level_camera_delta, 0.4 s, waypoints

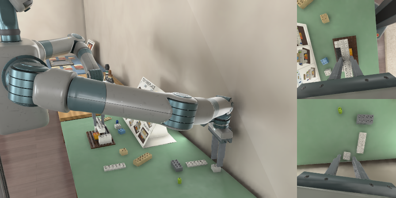R 297 623 944, 0 100 0, -18 0 98, 47. L -270 579 1235, 0 100 0, -93 0 -36, 30. Base. Camera 675, 0 34 94, 100 0 0

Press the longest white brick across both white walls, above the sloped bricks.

R500500500 L501515502500502500470
